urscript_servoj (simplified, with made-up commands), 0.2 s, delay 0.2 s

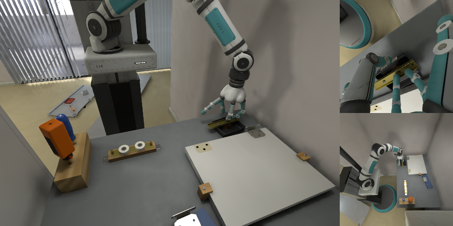R joints -51 52 85 0 44 47, 443 478 52, 0 0 -100, 100 7 0, 41, tips 0 -29 147, 112 -36 129, 17 24 146, -16 22 147, -113 -37 129. Torso joints 774. Camera 923 31 493, -76 26 -59, 31 95 1
servoj([-0.8953, 0.8996, 1.4764, -0.0027, 0.7614, 0.8223])
rq_move(189)
set_thumb([0.000, -0.029, 0.147])
set_index([0.112, -0.036, 0.129])
set_middle([0.017, 0.024, 0.146])
set_ring([-0.016, 0.022, 0.147])
set_little([-0.113, -0.037, 0.129])
set_torso([0.774])

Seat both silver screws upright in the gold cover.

servoj([-0.9013, 0.8976, 1.4839, -0.0004, 0.7564, 0.8266])
rq_move(185)
set_thumb([0.000, -0.029, 0.146])
set_ring([-0.018, 0.025, 0.148])
